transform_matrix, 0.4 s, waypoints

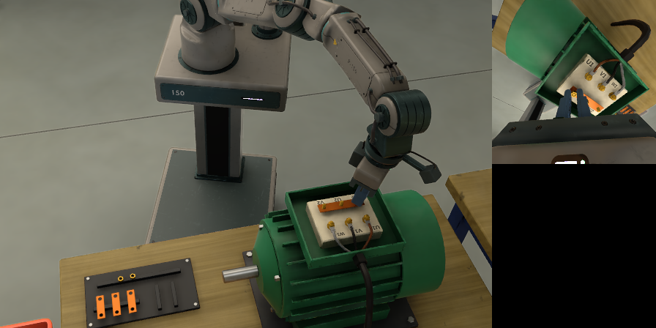R 617 368 292, -4 -13 -99, 90 -44 2, 10. Camera 1323 197 1128, -67 -4 -74, -9 100 3
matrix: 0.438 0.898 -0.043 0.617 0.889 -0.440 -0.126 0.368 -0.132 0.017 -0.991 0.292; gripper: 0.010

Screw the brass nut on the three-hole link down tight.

matrix: 0.316 0.949 -0.002 0.617 0.948 -0.316 -0.029 0.366 -0.028 0.007 -1.000 0.291; gripper: 0.025
